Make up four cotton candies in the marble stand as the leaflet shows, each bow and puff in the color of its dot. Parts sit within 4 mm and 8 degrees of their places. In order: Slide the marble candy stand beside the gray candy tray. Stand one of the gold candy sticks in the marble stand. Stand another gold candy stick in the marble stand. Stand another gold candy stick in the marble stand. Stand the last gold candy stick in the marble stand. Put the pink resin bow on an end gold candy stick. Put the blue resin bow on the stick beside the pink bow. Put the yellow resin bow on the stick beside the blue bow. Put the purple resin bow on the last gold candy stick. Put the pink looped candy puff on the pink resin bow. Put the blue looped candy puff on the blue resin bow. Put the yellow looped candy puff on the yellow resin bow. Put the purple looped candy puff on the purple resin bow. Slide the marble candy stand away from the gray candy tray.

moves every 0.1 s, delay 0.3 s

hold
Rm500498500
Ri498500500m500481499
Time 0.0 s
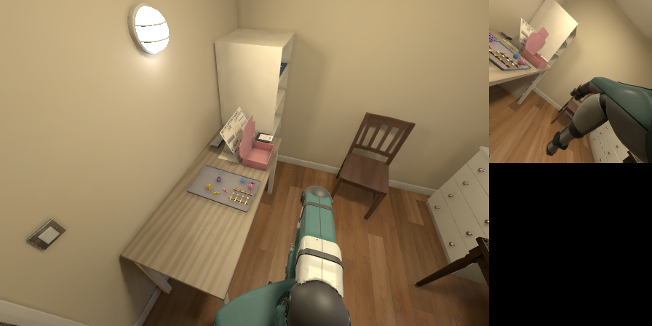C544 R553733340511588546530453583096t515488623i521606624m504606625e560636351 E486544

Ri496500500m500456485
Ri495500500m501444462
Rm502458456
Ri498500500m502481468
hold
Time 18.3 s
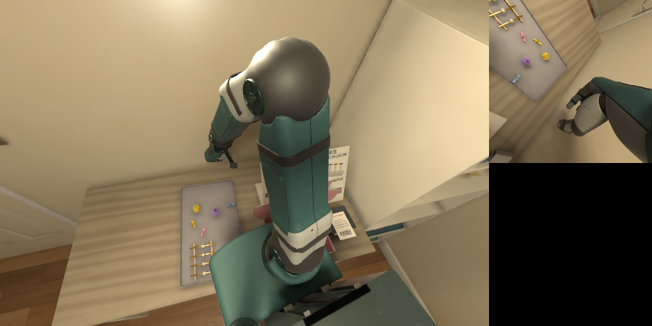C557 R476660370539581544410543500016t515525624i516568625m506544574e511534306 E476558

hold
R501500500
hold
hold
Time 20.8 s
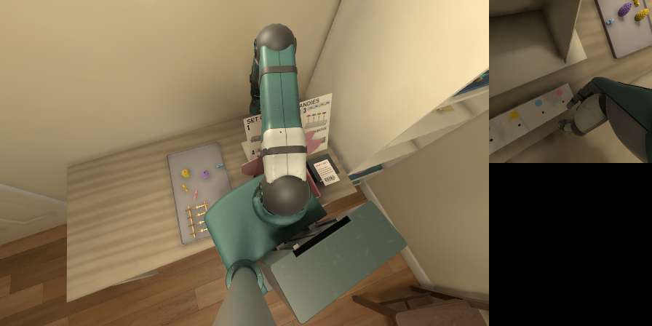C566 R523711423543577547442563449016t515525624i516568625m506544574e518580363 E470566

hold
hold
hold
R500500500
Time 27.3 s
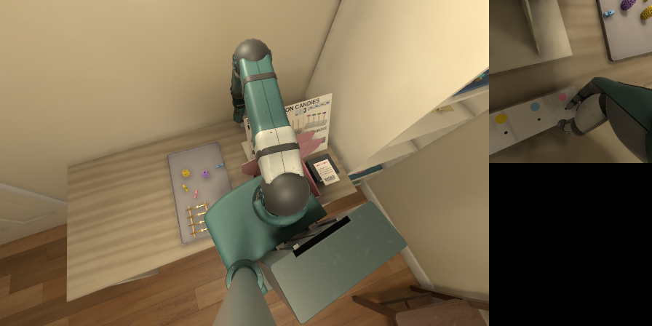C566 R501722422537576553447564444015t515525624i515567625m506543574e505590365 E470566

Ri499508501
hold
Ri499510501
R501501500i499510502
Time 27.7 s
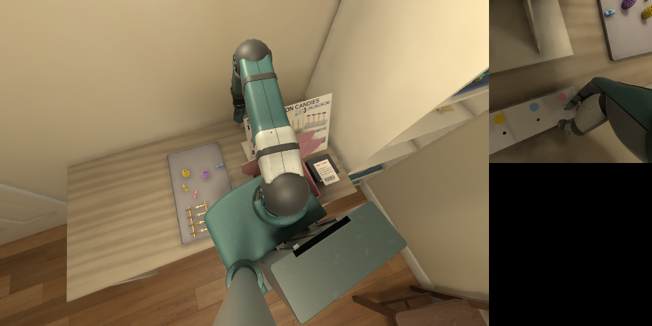C566 R502722422537576553447564444014t515525624i516565625m506543574e505590365 E470566

R500496500i499511502
R501493501
R504495504500501500500i499508501
R505498506i499504500
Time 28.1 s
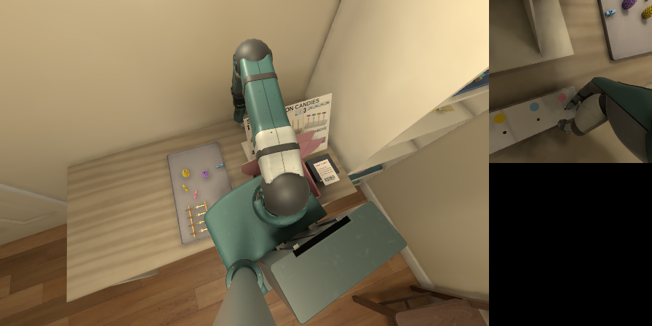C566 R502722422537576553447564444015t515525624i516567625m506544574e505590365 E470566

R503502504i499500499
R501504501i499498499
R500505500i500497499
R500505500i500498500
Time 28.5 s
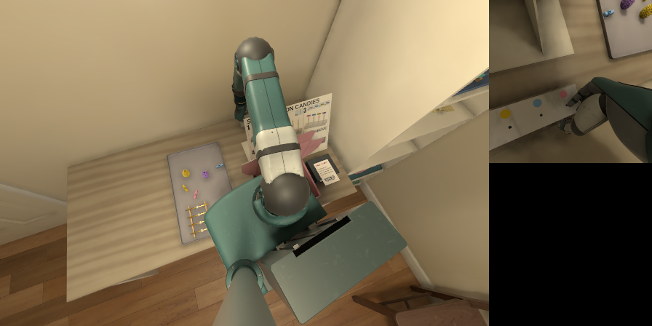C566 R503720424538576553447564445019t515525624i515575627m506544574e506589365 E470566

R500505500i500498500
R500504500
Ri500501501
hold
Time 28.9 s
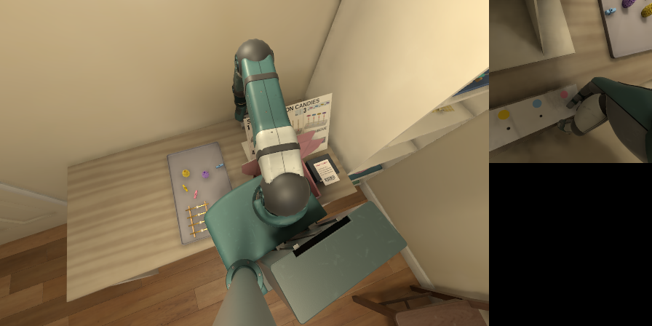C566 R503722424538576553447564445016t515525624i515569625m506543574e507590365 E470566

Ri500503501
Ri500504501
hold
R501503500i499505501
Ri499506501
R500504500
R499504500i499508501
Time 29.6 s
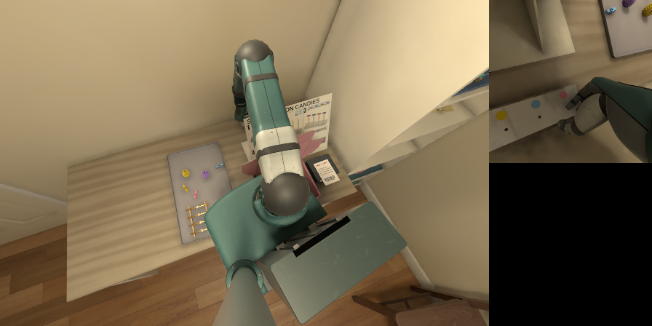C566 R503722424538576553447564445014t515525624i516565625m506544574e506591365 E470566

R497504499
R495504498500499500500i498510501
R492503497500498500500i498512501
R490502495500498500500i498514502
R489502495500497500500i498515502
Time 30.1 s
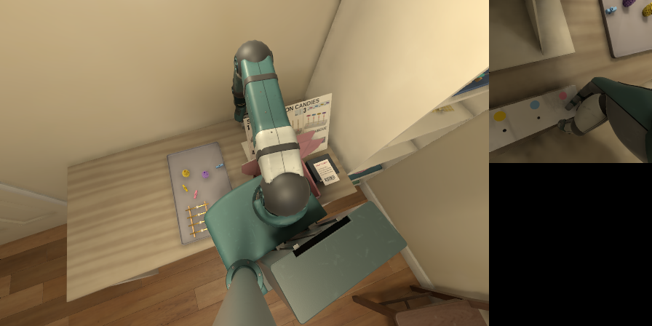C566 R502723424537576553447564445013t515525624i516563625m506544574e506591366 E470566

R488503495i498516502
R490503496500498500500i498516502
Ri497517502
Ri497518502
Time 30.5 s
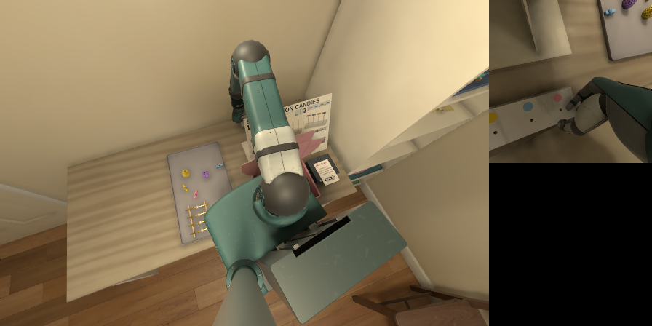C566 R499723422536576554449564443013t515525624i516563624m506544574e504591365 E470566

Ri497519502
Ri497519502
Ri497520502
Ri497521502
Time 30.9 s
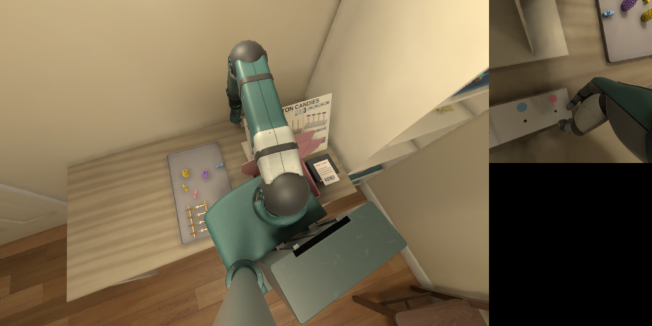C566 R496723421535576555450565443014t515525624i516564624m506544574e502590364 E470566

hold
Ri497522502
hold
Ri497523502
hold
R499501500
R500496500i497523501
R501492500500502500500i497522500
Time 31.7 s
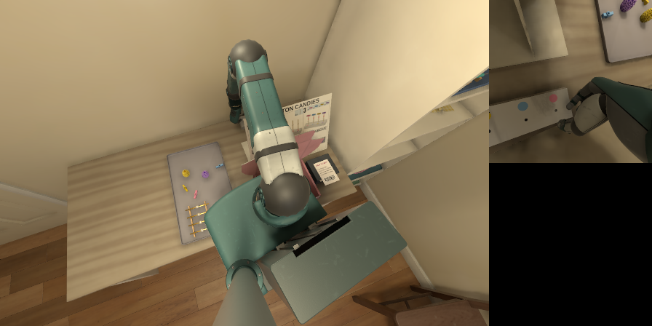C566 R496722421535576555450565443015t515525624i515566625m506544574e502590365 E470566

R502489500500505500500
R508487501501513501500i499510499
R515486504502523503500i501491500
R521488506502529503500i502482500
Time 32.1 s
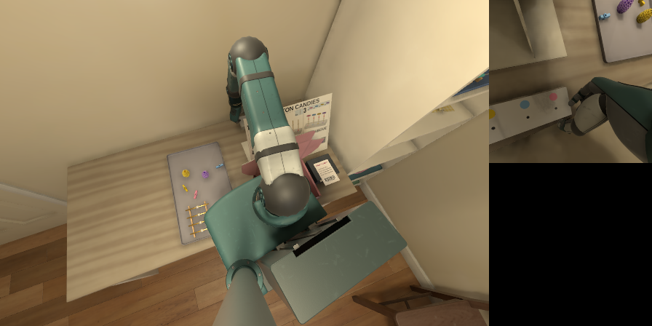C566 R497719421535576555449564443021t515525624i514578627m506544574e503588363 E470566

R524491506502530504500i502483499
R528493507502530504500i501489499
R532495507501531504500i501495499
R536498506501531504500
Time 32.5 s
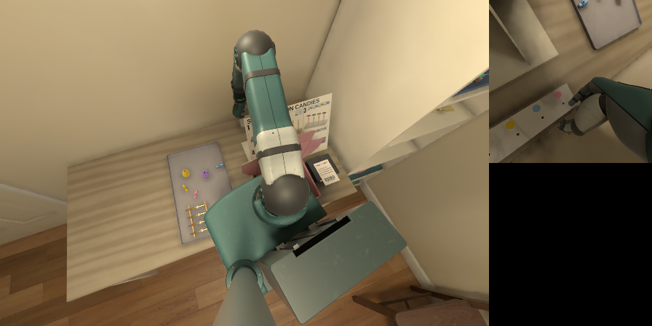C566 R504714422550577541430563467020t515525624i514576626m506544574e506584363 E470566

R539500505501530503500
R541501505500530503500
R542502504500530503500
R543503503501530503500
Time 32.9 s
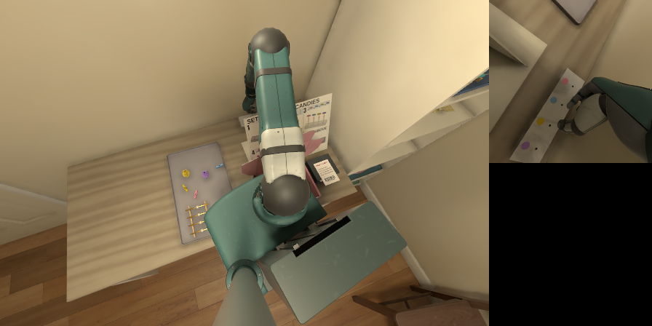C566 R519712424559579516419559504016t515525624i515569625m506543574e515583364 E470566

R543504503501530503500
R542505504501530503500
R541505505501530503500
R537506506502530504500
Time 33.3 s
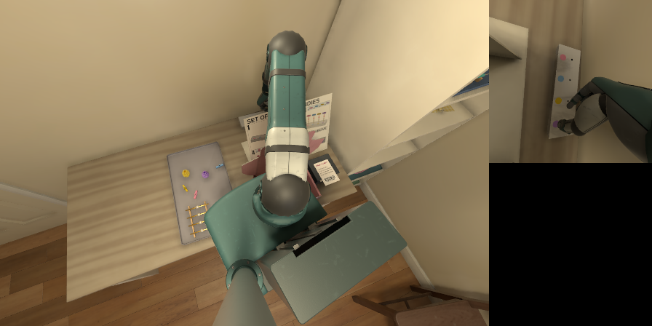C566 R537713425556582490427555540016t515525624i515569625m506543574e526585366 E470566

R533506509503530504500
R527508513504530504500
R520510518505529504500
R512513519504524504500
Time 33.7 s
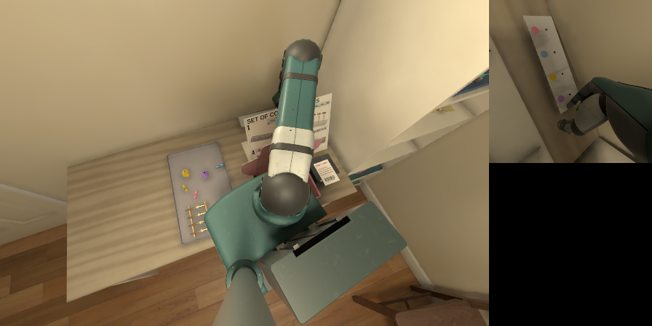C566 R553716427541585468450550570016t515525624i515569625m506543574e537591366 E470566

R505517516504518503500
R500518510503511502500
R498517503
R497515500
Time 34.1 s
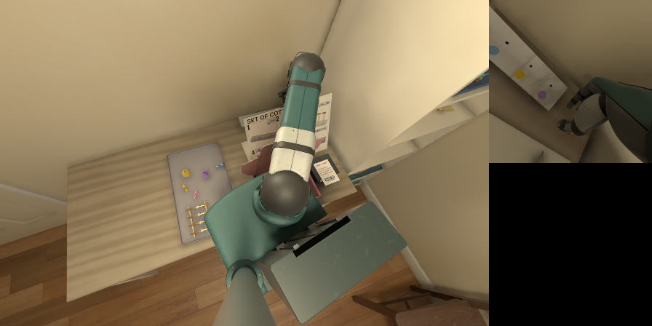C566 R560721434522589460479544587016t515525624i515569625m506543574e543600367 E470566

R497513499
R498508499
hold
hold
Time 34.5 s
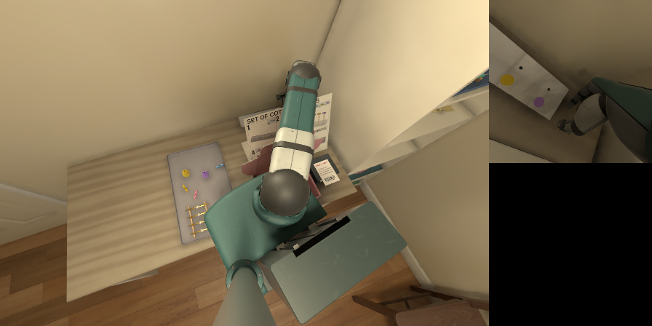C566 R559728436518590460485542589016t515525624i515569625m506543574e543609367 E470566

R497500498
R494500497
R493500496
R492500496
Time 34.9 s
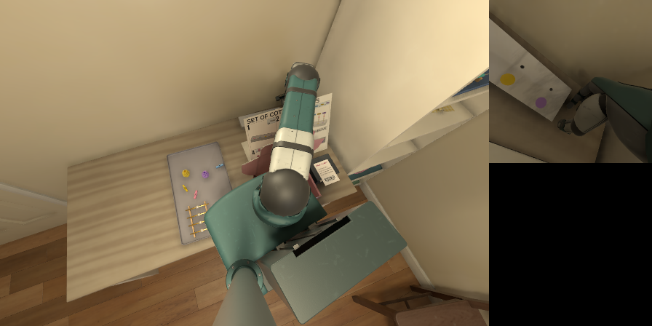C566 R559730435518590461484542589016t515525624i515569625m506543574e543610368 E470566

R489500495
R485500494501499500500
R479500492t503504499i501496499
R475500490500499501500t504509498i502491498m500500497
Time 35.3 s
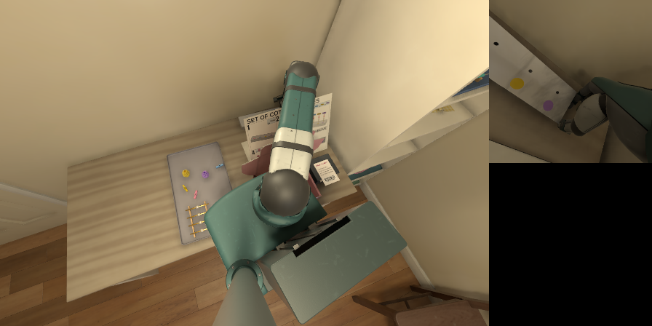C566 R556730434518590461484542589016t513525624i515569625m506543574e542608368 E470566

R475500490t504514497i502486497
R475500490500499501500t504513497i502487497m500500497
R478501491t503508498m500500497
R482500492501499500500t502500500i500498500m500500497
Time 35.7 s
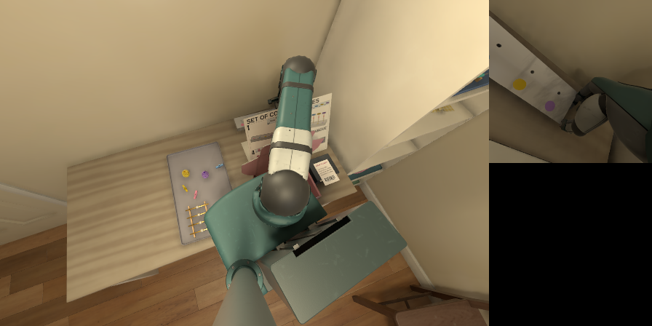C566 R548729431517591462484541590010t513530623i515565624m506544572e538604368 E470566

R485500494t502495501i500503501m500500497
R487500495500499500500t502493502i500505502m500500497
R491500497t502493502i500505501m500500497
Rt502493502i500504501m500501499
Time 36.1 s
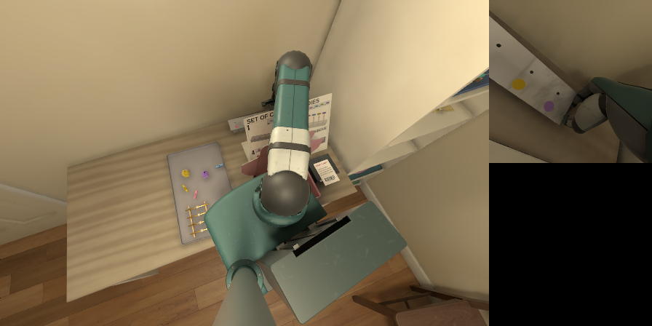C566 R540730427517591463483540590000t514537621i516559623m507544569e534600368 E470566

Ri500504501m500500501
Rt502495501m500500503
R498501499i500503501m500500504
R493501497500499500500
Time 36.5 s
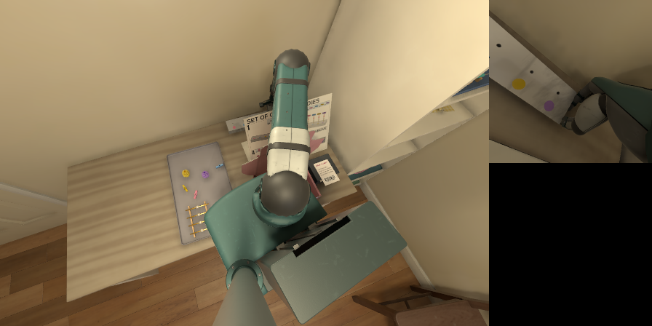C566 R538730427516591463482540590007t514531623i516563624m507544566e532599368 E470566

R487500494m500500503
R480500491500499501500t502497501i500501500
R475501489
R470501488501499501500m500500501
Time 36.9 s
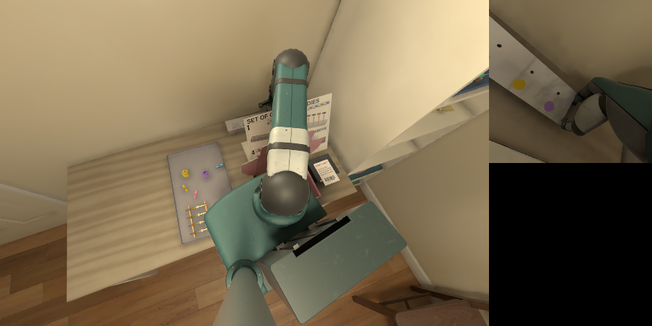C566 R536730426516592463482539590011t513529623i515566625m507544570e531599368 E470566

R467501487501499501500
R465501486501499501500m500500501
R465501485500499502500
R465500485500499502500
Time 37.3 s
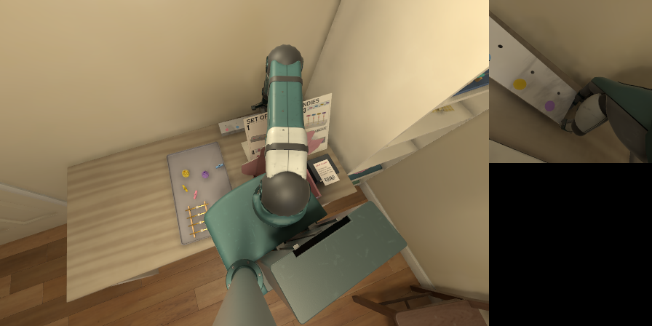C566 R528730423515592464481538591013t512528624i515567625m507544571e527596368 E470566

R464500486501499502500
R464501486501499502500
R465501486501499502500
R465500486500499502500
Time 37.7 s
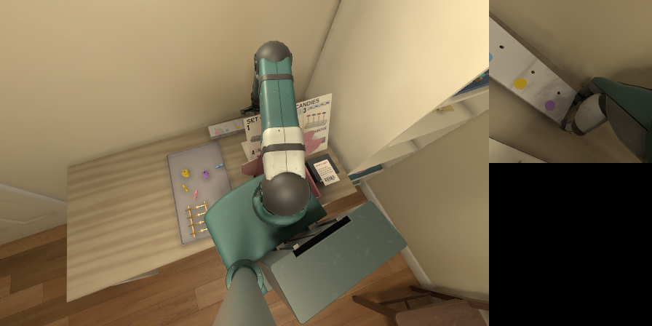C566 R512730416513593466480536591014t513527624i515568625m507543572e519593367 E470566

R465500487500499502500
R465501487501499502500
R466500487501499502500
R470500488500499502500
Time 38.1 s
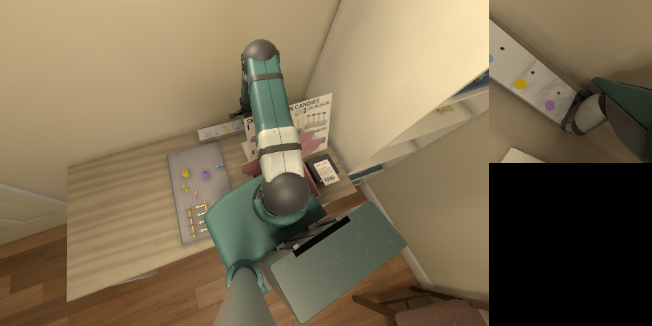C566 R498730411510594467478535591014t513527624i515568625m507543572e510591366 E470566

R475500490
R480500492501499501500
R484500494501499501500
R489500496
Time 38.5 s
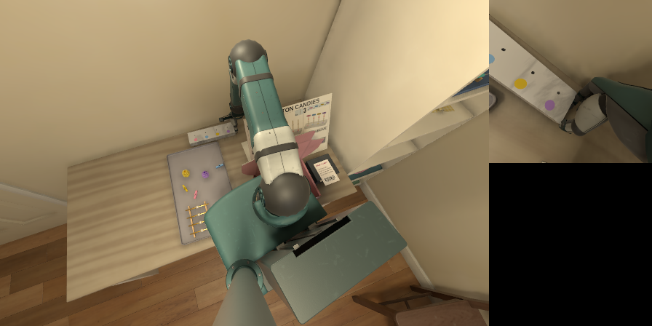C566 R486730406507594467477533591014t513527624i515568625m507543572e502590364 E470566

hold
hold
hold
R501495498500500500500
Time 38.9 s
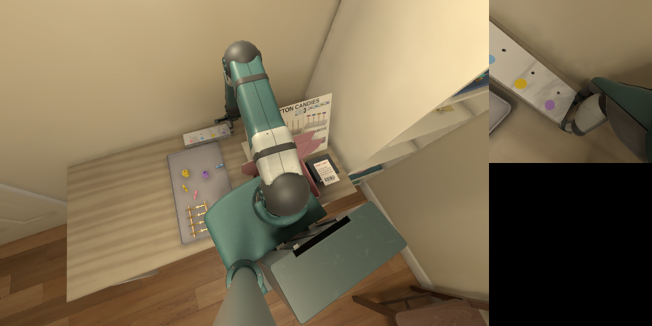C566 R481730404506595468476533591014t513527624i515568625m507543572e499590363 E470566

R503490497
R504487496
R504486493498497498500t501499500i500501500m499500502
R500485488494489495500t500499500
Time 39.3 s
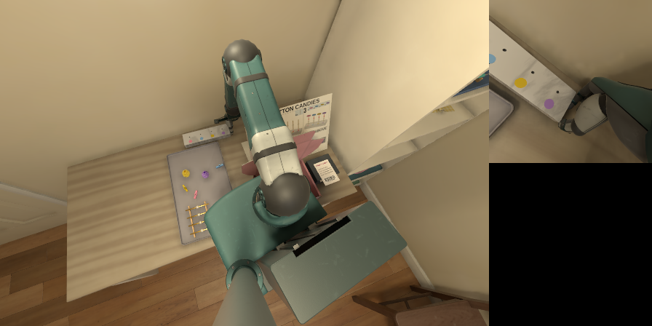C566 R481729403506594468476533591014t514526624i515568625m507543572e499589363 E470566

R496485481491480492500
R492485477489474491500m500500501
R489487474487472492500
R487489472487471492500
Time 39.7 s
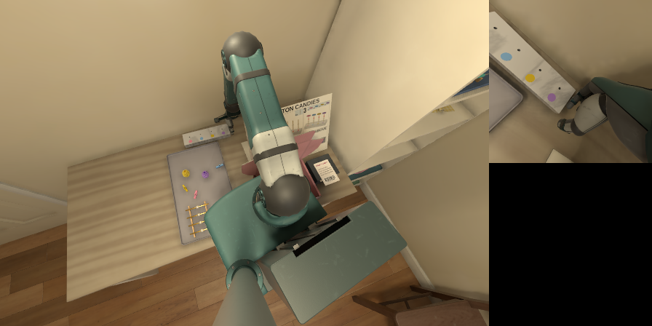C566 R482722399515592464467539586015t515526624i515568625m506543574e499583361 E470566

R484491469487470493500
R482493467487470494500
R482494466488470495500
R482495464488469496500
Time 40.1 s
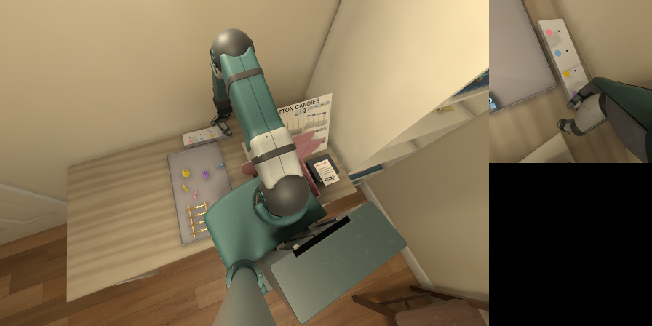C566 R479717387542582461442557557016t515525624i515569625m506543574e493579357 E470566

R482496463487469496500
R484498462487470496500
R485498461487470497500
R486498460487469497500
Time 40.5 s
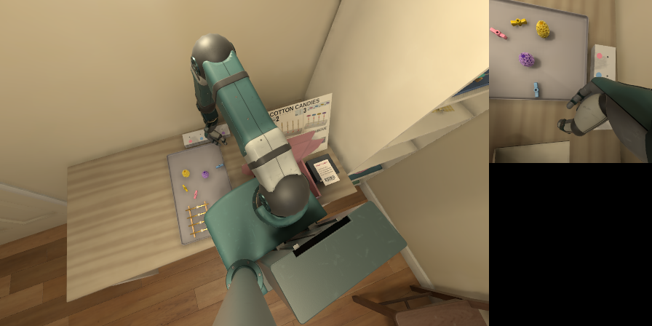C566 R471714372564572472429569515016t515525624i515569625m506543574e483578352 E470566

R488499460487470497500
R489500461487470497500
R490500462487470498500
R491500462487470498500
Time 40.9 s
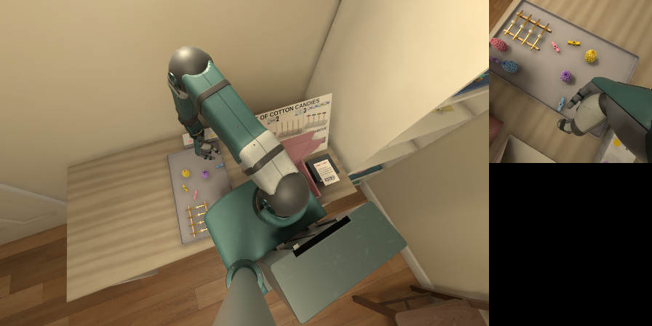C566 R465712355576564493437571469016t515525624i515569625m506543574e471580344 E470566

R492500462487470498500
R493500463486470498500
R493500464486470498500
R493500464486470498500
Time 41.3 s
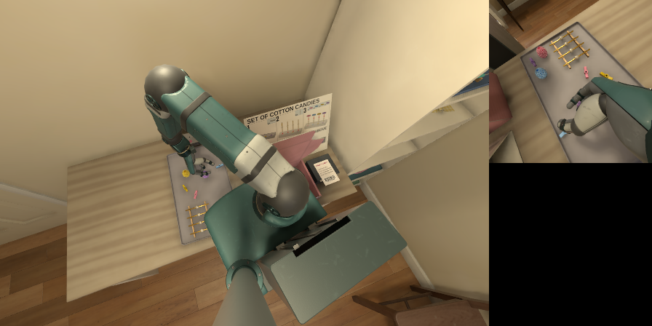C566 R460712338576562517464563432016t515525624i515569625m506543574e460582332 E470566

R494499465486470498500
R494500465486470498500
R494500465485470497500
R493500466485470497500
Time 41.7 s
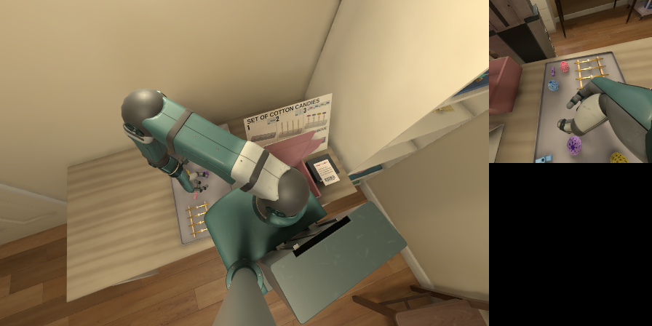C566 R456712322566566538503547412016t515525624i515569625m506543574e450584318 E470566

R492500466485471498500
R492500466485471498500
R492500466485471497500
R492501466485472497500
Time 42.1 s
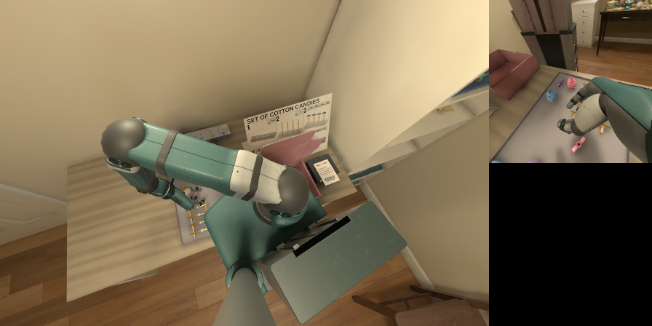C566 R453713307548573549546527415016t515525624i515569625m506543574e444586301 E470566

R492501468486474497500
R493500474489480498500
R495500481492485499500
R497500491495492499500
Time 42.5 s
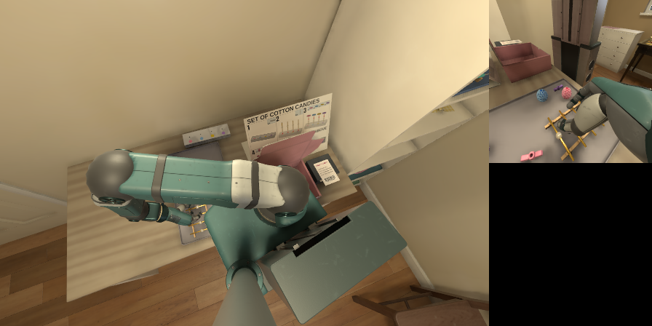C566 R449713293532581549576509436016t515525624i515569625m506543574e442588284 E470566

R499500498
hold
R500500501
R500500499501500500500
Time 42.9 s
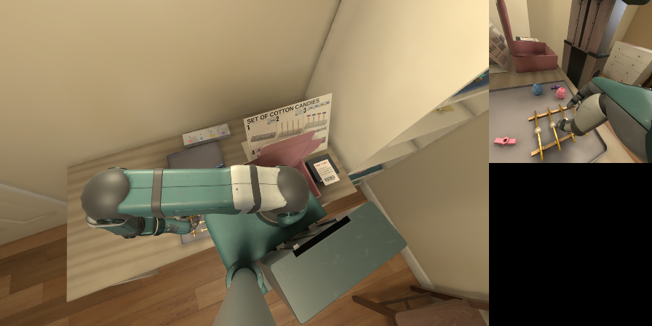C566 R446713284523587545589500455016t515525624i515569625m506543574e442588275 E470566

R500503491504500499500
R501506482507499497500
R503509472510499496500
R504511467513498497500
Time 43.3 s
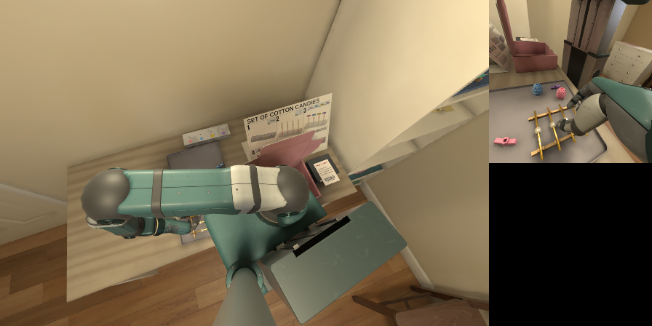C566 R446713284523586545589500455016t515525624i515569625m506543574e442589274 E470566

R505511466513497497500
R505510468512497498500
R505509477509498499500
R505509487505499500500
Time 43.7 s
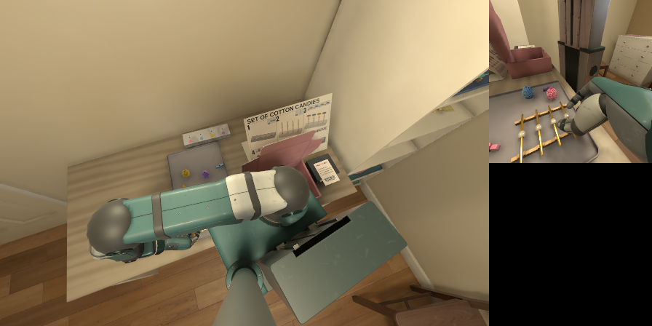C566 R448717271526576560590503458016t515525624i515569625m506543574e443597262 E470566

R504508498502500500500
R503508505501502500500
R503508509500503500500
R503507508
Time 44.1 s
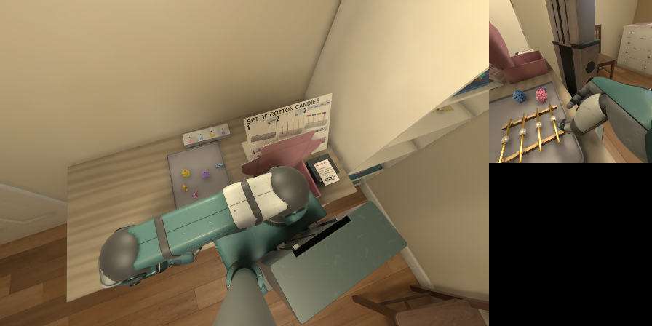C566 R450721262524567570592507461016t515525624i515569625m506543574e446606251 E470566

R503504505
hold
hold
hold
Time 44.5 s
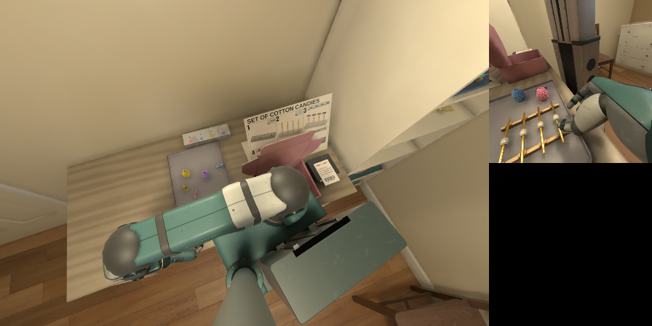C566 R451724265527567569591507458016t515525624i515569625m506543574e445609253 E470566

R502503506502503500500
R504507511503505499500
R505511514502505498500
R505512513502505499500
R504511509501504500500
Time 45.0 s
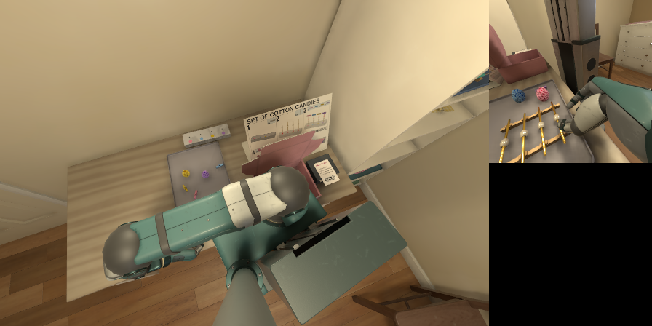C566 R452725267528566569590507457016t515525624i515569625m506543574e444610254 E470566

R503509505
R502506502
R500502500500500500500
hold
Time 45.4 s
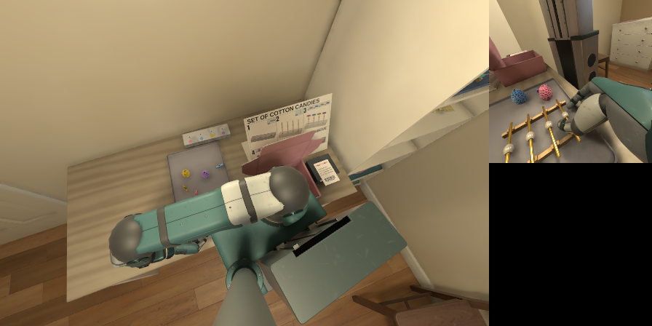C566 R454729272534564569587507451016t515525624i515569625m506543574e443615258 E470566

hold
hold
R500499499
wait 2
R500500500
